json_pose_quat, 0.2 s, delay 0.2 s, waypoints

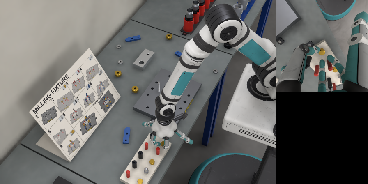R 387 257 52, 0 0 -100, 1 100 0, 33, tips 0 -24 146, 111 -36 131, 14 20 147, -14 20 147, -111 -36 131. Base. Camera 43 1153 1497, 30 -58 -76, -90 -43 -2
{"arm": {"position": [0.387, 0.257, 0.052], "rotation": [0.001, 0.005, 1.000, -0.001], "gripper": 0.033, "thumb": [0.000, -0.024, 0.146], "index": [0.111, -0.036, 0.131], "middle": [0.014, 0.020, 0.147], "ring": [-0.014, 0.020, 0.147], "little": [-0.111, -0.036, 0.131]}, "base": [0.000, 0.000, 0.000]}

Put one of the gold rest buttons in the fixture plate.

{"arm": {"position": [0.387, 0.256, 0.042], "rotation": [-0.001, 0.000, 1.000, 0.000], "index": [0.112, -0.037, 0.129], "little": [-0.112, -0.037, 0.129]}}
